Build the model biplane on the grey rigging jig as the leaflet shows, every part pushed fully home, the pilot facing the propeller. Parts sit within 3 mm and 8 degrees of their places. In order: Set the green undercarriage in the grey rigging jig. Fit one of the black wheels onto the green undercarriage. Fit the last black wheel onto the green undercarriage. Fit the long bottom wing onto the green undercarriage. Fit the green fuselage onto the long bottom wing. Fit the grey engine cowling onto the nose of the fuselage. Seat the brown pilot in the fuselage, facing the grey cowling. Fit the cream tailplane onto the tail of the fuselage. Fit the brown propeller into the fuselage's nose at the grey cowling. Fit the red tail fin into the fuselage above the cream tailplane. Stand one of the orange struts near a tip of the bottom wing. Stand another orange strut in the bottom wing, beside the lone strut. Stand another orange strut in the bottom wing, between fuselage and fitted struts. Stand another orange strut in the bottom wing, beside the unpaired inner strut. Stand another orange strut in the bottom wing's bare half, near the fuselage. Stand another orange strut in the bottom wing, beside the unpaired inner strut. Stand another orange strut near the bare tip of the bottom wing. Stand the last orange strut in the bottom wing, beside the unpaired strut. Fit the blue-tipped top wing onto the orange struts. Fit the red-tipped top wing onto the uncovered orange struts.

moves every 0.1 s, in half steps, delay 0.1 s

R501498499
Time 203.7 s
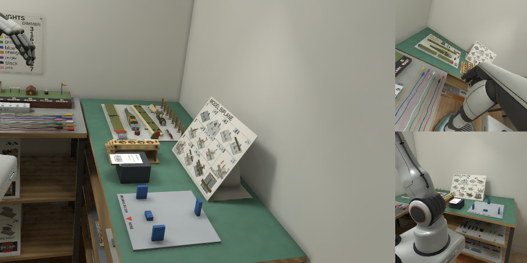C522 R326617659499600500599501511136t521485675i530648677m506649678r482650673l460647646e331551554

B501501503
B505505512
B511510524
B516515535
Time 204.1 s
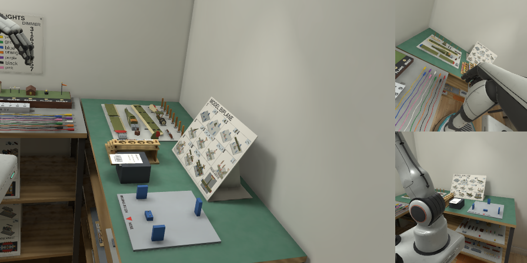C522 R322617662499600500599501515136t521485675i530648677m506649678r482650673l460647646e332551557

R504500499 B520519545
B524524555
B527528563
B530530569
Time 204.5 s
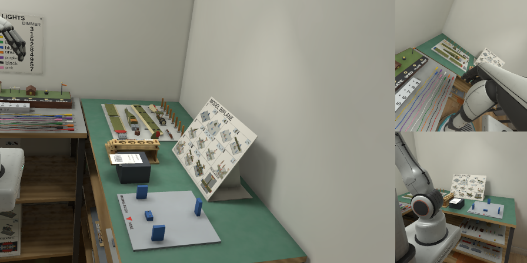C522 R308617670499600500595501530136t521485675i530648677m506649678r482650673l460647646e334551568

B532532574
B532533576
B532533576
B532533576
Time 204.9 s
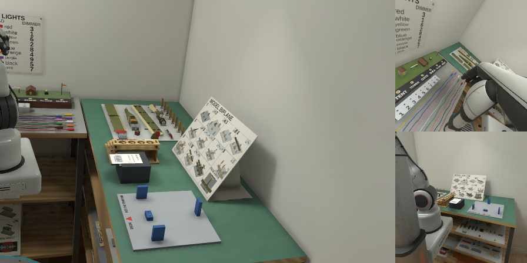C522 R285617677500600499586501551136t521484675i530648677m506649678r482650673l460647646e333551584

B531532573
B529529568
B526526561
B523523554
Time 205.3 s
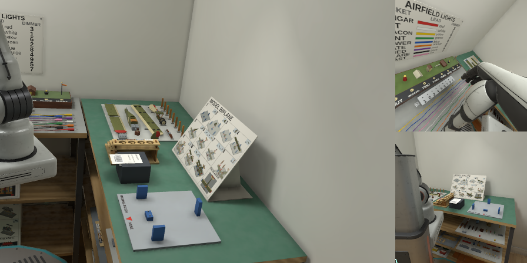C522 R263617679500600499573501568136t521484675i530648677m506649678r482650673l460647646e330551598

B518518542
B514513533
B509508521
B504504509
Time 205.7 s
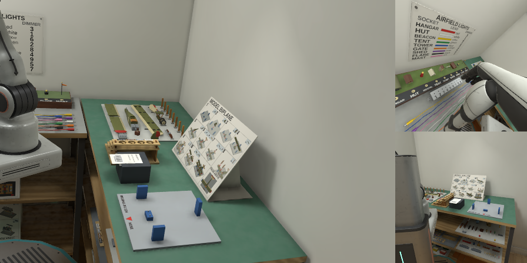C522 R252617678500600499566500575136t521484675i530648677m506649678r482650673l460647646e328551604

hold
hold
hold
hold
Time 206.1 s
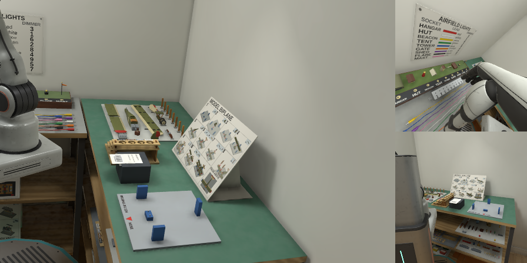C522 R252617678500600499566501575136t521484675i530648677m506649678r482650673l460647646e327551604

Rm500499500
Ri498500500m500483501r500491501l500499501
Ri495500500m501439481r500454496l502475509
Ri493500499m502420447r502415462l507432500
Ri494500499m503443438r503427433l510414462
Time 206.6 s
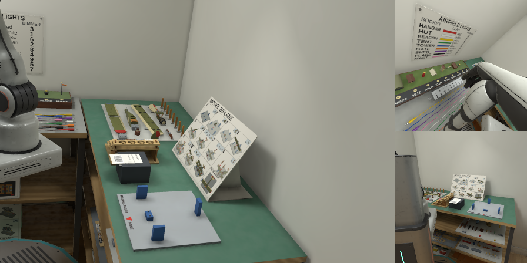C522 R252617678500600499566501575110t521484675i525648677m507583654r483592663l463611655e327551604

Rm502479457r503464436l506444435
Rm501495483r501493468l501484447
Rm500499491r501499492l500501480
Rr500501493l501500493
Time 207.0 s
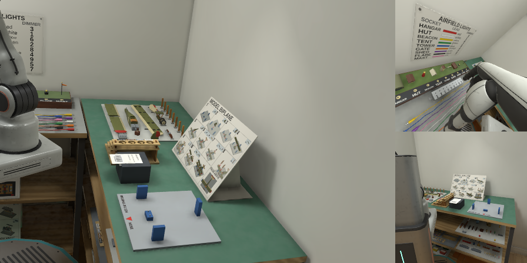C522 R252617678500600499566501575099t521484675i521648676m509561609r486556600l469555589e327551604

Rl501500495
R514502503t500505501i500487502
R534506506500502500500t500511501i500482502
R558512513500504500500t500512501i500484501
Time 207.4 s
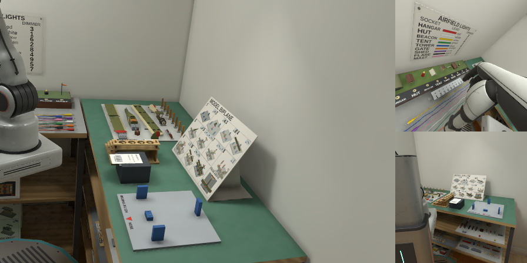C522 R255618679500600499566501575087t522490676i522635678m509562606r486557594l470555585e329550604

R581518518499506501500t500513500i500487500
R595522521499508501500t500512500i500487500
R600522521500508500500t500512500i500487500
R600524521500508500500t500513500i500487500
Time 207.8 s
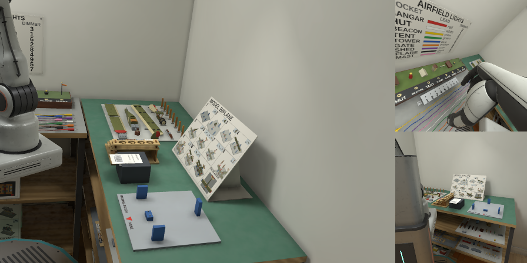C522 R274623683499600498570502572062t522507677i522618678m509562606r486557594l470555585e341545601

R602524523500508500500t500512500i500488500
R600524524501508499500t500511500i500488500
R599524523501508499500t500511500i500495500
R600524521500508500500t500510500i500495500
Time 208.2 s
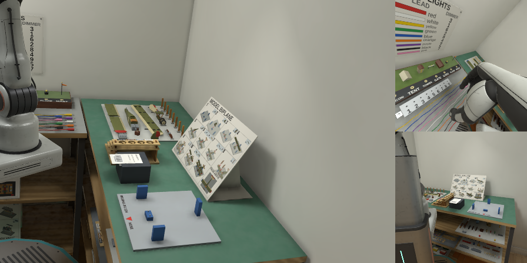C522 R295629689497600498574503567040t522522677i522604678m509562606r486557594l470555585e352543596

R602524523500508500500t500510500
R599522523501508499500t500501500i500496500m500500499
R600524521500508497500t501509499i501487498m500500496r500500497l501500498
R600524521500508497500t500503500i500499500m500501500r500499500l501500500
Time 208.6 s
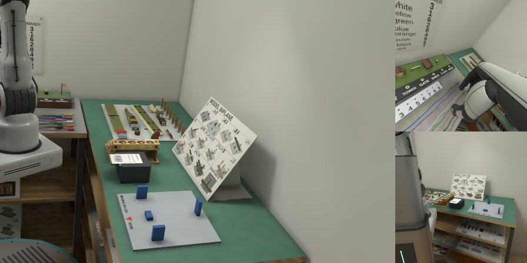C522 R317635694496600497577505563028t522530676i522597678m509561604r486557593l470555584e359542591

R600524521501508499500t500508499i500495499m500501500r500500499l500500499
R599522523501508499500t499499501i499505501m500500502r500500501l500500501
R599522523501508499500
R602524523501508499500t500497500
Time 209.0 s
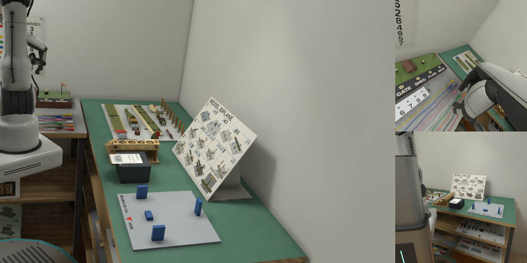C522 R339641699495600497581506559026t521533677i522599678m509562605r486557593l470555584e361542589

R600524521503508497500m500500501
R602524523501508496500
R599524523500508497500
R599524523501508499500
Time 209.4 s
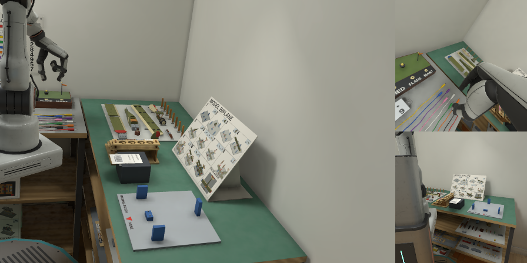C522 R360646704494600497584507554027t522532676i522600678m509562606r486557593l470555584e361542590

R602524523501508499500
R600524521501508499500
R602524523501508496500
R600524521501508496500
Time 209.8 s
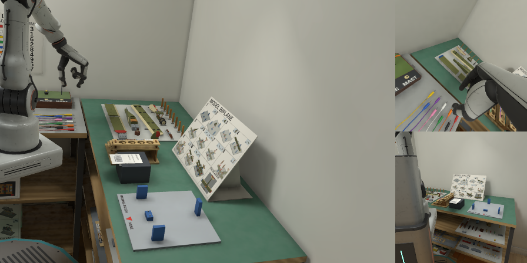C522 R382652709493600497587508549027t522532676i522600678m509562606r486557593l470555584e362543596

R598524521501508499500
R599524523501508499500
R602524523501508496500
R602522523501508496500
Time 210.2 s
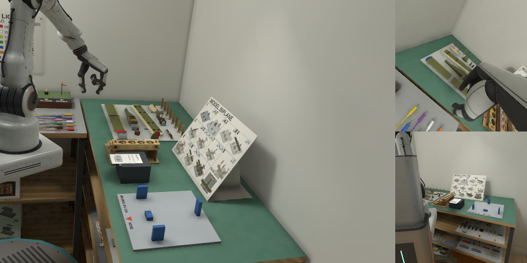C522 R403658714492600496589508544027t522532676i522600678m509562606r486557593l470555584e365544606

R602524523501508499500
R599524523501508499500
R599524523503508497500
R600524521501508496500
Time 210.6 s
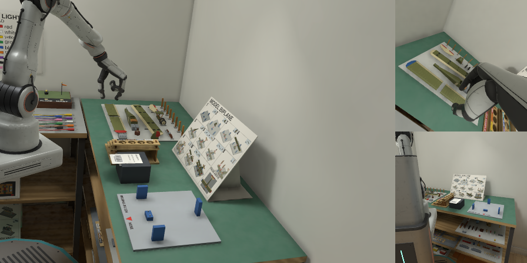C522 R425664720491600497592509539027t522532676i522600678m509562606r486557593l470555584e372548617

R602524523500508497500
R598526521501508499500
R588532520501506499500
R568536514501504496500
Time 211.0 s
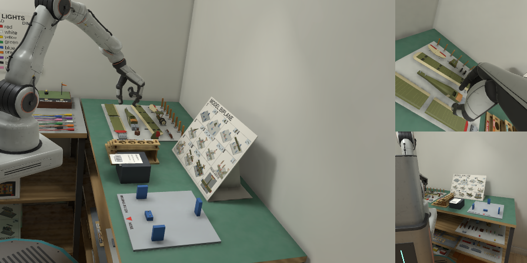C522 R445670724490599497594510534027t522532676i522600678m509562606r486557593l470555584e382555628

R535538507
R511528503
R503512500
R500502500501502499500
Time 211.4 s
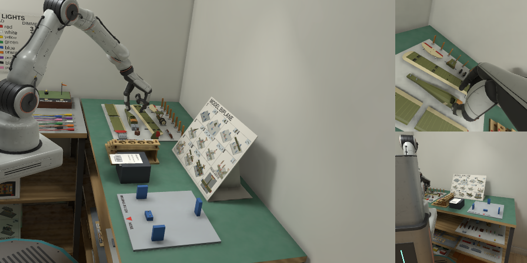C522 R450676726492600497594509533027t522532676i522600678m509562606r486557593l470555584e385558632

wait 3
R500498497
hold
R500496497
hold
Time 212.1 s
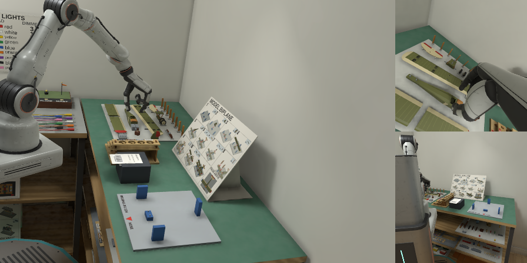C522 R450676726492600497594508532027t522532676i522600678m509562606r486557593l470555584e385558632

hold
hold
R492514494499500501500
R486530491
